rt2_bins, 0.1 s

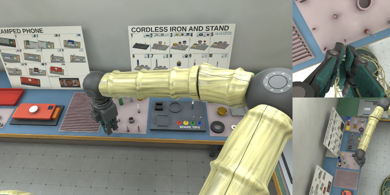R 497 188 52, -1 1 -100, -23 -97 -1, 6. Camera 181 -227 755, 54 39 -74, 52 -85 -7

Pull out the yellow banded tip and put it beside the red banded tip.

0 130 127 126 128 128 128 255
